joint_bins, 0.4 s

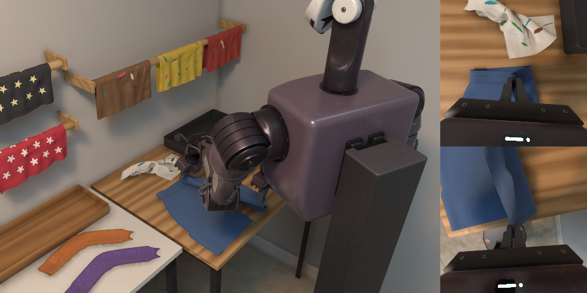R joints -10 12 -35 115 -4 -91 24, 353 -41 910, 17 5 -98, 30 -95 0, 4. L joints 26 -6 -20 58 25 -61 14, 642 126 859, 41 13 -90, 30 -95 0, 7. Torso joints 865. Base. Camera -552 598 1822, 74 -39 -54, -45 -89 3

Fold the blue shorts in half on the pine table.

128 128 129 128 128 128 127 14 129 128 128 127 128 128 128 10 128 100 197 116
